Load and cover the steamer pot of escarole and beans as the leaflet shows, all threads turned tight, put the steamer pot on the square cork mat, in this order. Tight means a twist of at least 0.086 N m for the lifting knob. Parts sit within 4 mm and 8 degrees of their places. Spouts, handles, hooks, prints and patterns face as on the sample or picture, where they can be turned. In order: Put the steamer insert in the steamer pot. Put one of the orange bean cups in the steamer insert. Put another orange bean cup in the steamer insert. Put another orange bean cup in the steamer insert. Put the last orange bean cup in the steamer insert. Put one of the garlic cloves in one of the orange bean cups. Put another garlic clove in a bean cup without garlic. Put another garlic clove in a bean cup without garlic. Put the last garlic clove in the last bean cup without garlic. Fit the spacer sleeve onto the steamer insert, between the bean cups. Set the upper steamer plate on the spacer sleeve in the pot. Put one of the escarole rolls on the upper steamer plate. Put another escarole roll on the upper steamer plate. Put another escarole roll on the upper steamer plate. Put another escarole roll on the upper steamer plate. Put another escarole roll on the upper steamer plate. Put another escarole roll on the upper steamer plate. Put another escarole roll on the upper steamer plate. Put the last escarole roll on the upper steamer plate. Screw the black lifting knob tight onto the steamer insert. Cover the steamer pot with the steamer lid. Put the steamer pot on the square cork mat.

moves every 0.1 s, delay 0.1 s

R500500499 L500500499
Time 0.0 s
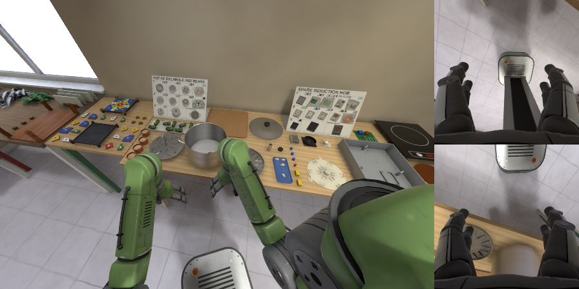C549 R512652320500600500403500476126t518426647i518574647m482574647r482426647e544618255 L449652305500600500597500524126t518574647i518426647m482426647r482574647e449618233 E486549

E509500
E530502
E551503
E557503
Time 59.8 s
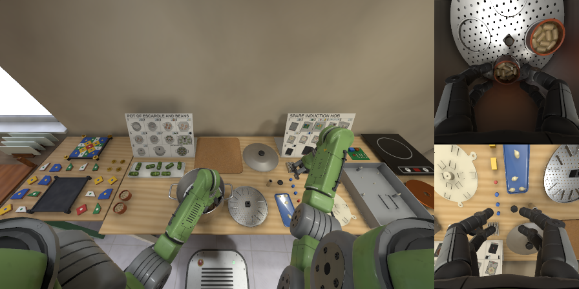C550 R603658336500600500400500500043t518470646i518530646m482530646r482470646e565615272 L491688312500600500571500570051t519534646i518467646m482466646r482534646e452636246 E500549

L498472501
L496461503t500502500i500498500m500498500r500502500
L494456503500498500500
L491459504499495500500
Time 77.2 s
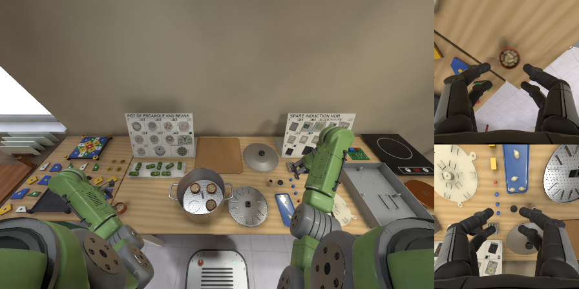C550 R603658336500600500400500500043t518470646i518530646m482530646r482470646e566615271 L368684309500600500562500422055t518536646i518464646m482465646r482536646e426641263 E500549

L503505500500504500500
L506511501500509500500
L509519502501515499500
L511524503501518500500
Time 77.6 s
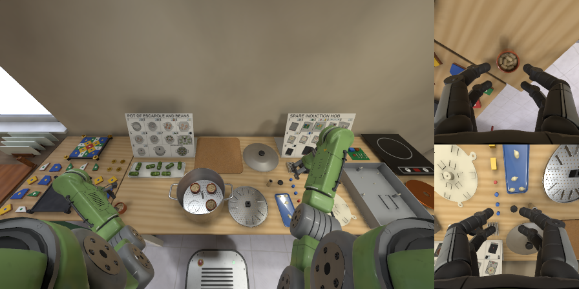C550 R603658336500600500400500500043t518470646i518530646m482530646r482470646e566615271 L370691310501600500549500413055t518536646i518464646m482465646r482536646e427642262 E500549

L509523502500513500500
L505519500500507500500
L502515499
L500512499t500498500i500502500m500502500r500498500
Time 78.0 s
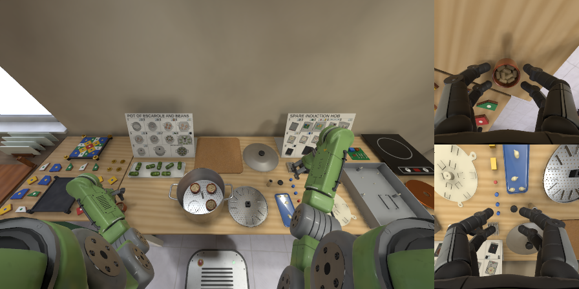C550 R603658336500600500400500500043t518470646i518530646m482530646r482470646e566615271 L372698311501600500540500408055t518536646i518464646m482465646r482536646e430644261 E500549

L500507499t500495500i500505500m500505500r500495500
hold
Lt500496500i500505500m500505500r500495500
Lt500496500i500505500m500505500r500495500
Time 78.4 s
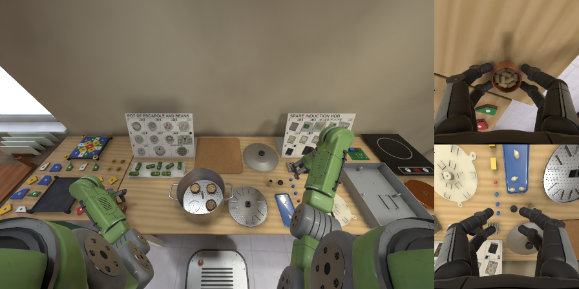C550 R603658336500600500400500500043t518470646i518530646m482530646r482470646e566615271 L372700311500600500540500408046t518531646i518469646m482469646r482531646e430645260 E500549

Lt500496500r500495500
Lt500496500i500505500m500500501r500495500
Lt500496500i500504500m500499500r500501500
Lt500496500i500504500r500501500
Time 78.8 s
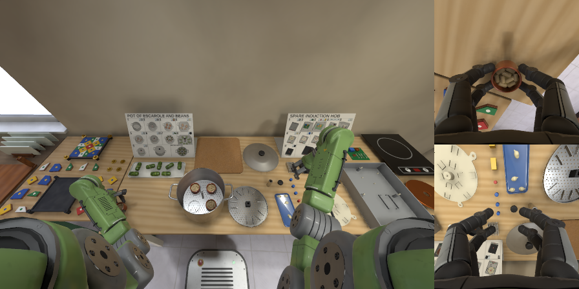C550 R603658336500600500400500500043t518470646i518530646m482530646r482470646e566615271 L372700311500600500540500408038t518527646i518473647m482469647r482529647e430645260 E500549

Lt500496500i500499500
Lt500495499i500509498m500511498r500489498
Lt500490497i500518495m500519495r500481495
L500498499t500489496i500521493m500521494r500480494
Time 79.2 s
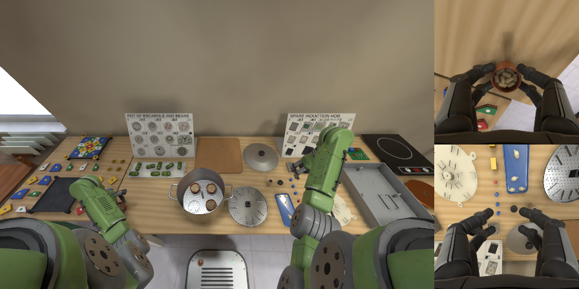C550 R603658336500600500400500500043t518470646i518530646m482530646r482470646e566615271 L372700311500600500540500408034t518524646i518474646m482471646r482527646e430645260 E500549

L500495499t500489496i500519494
L500489499t500489496m500518495
L500481499i500517494
L500475500
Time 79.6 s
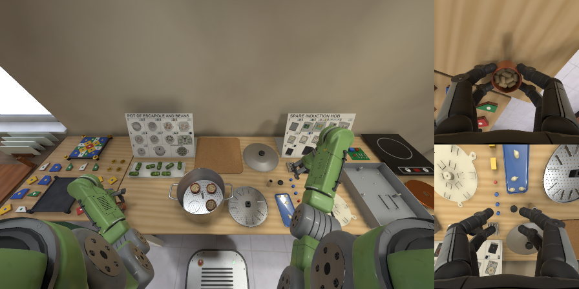C550 R603658336500600500400500500043t518470646i518530646m482530646r482470646e566615271 L372696311500600500540500408032t519524646i518475646m482472646r482527646e430644261 E500549

L500478499t500488496i500519494m500519494r500480494
L501484499t500486495i500521492m500522493r500477492
L500491499t500484494i500524491m500524492r500475491
Li500525490m500526491r500474490
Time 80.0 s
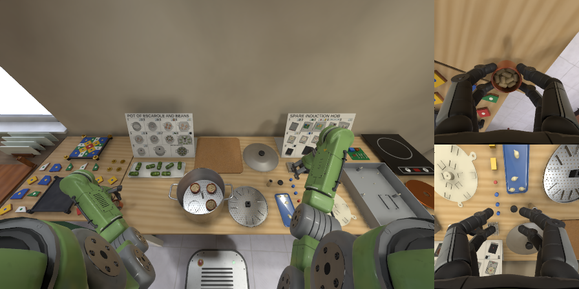C550 R603658336500600500400500500043t518470646i518530646m482530646r482470646e566615271 L372689311500600500540500408032t519523646i518476646m482472646r482527646e429643261 E500549

Lr500474491
hold
L501498500
L503494503500499500500
L505488507500496500500
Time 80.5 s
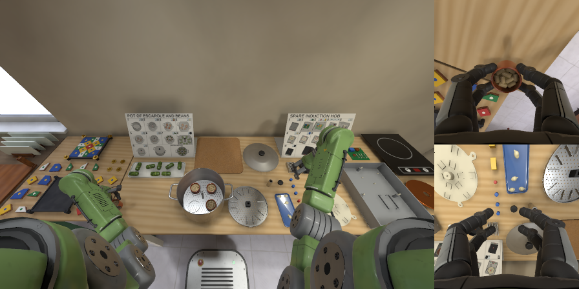C550 R603658336500600500400500500043t518470646i518530646m482530646r482470646e566615271 L372688312501600500540500409032t519523646i518476646m482473646r482527646e429642262 E500549

L508478514500492500500
L512469520500489500500
L514462525500487500500
L515459527500485500500
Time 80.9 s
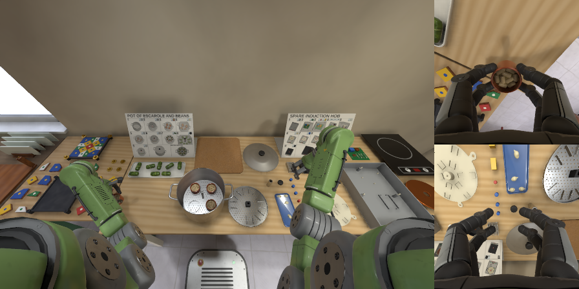C550 R603658336500600500400500500043t518470646i518530646m482530646r482470646e566615271 L376678318500600500552500414032t519523646i518476646m482473646r482527646e427638267 E500549

L515460527500486500500
L514465523500488500500
L510474515500491500500
L506483509500494500500
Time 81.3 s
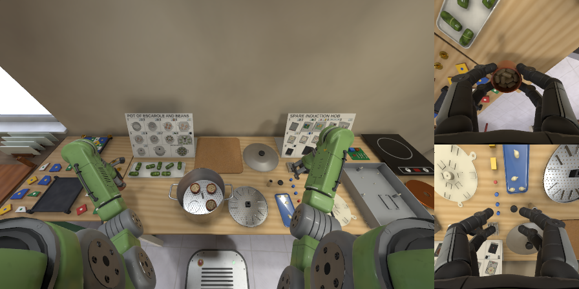C550 R603658336500600500400500500043t518470646i518530646m482530646r482470646e566615271 L382662329500600500568500426032t519523646i518476646m482473646r482527646e426627273 E500549

Re500501501 L503492504e501488502
hold
hold
hold
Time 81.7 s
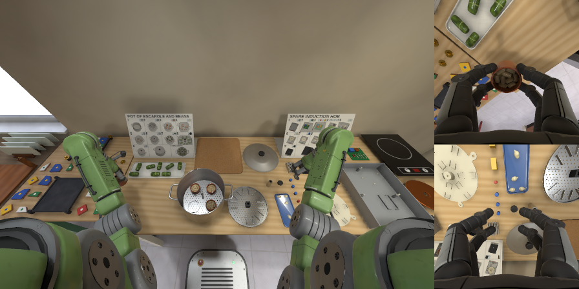C550 R603659336500600500400500500043t518470646i518530646m482530646r482470646e566616271 L383661332500600500570500429032t519523646i518476646m482473646r482527646e427625274 E500549

hold
B499495500
B497487500
B495477500
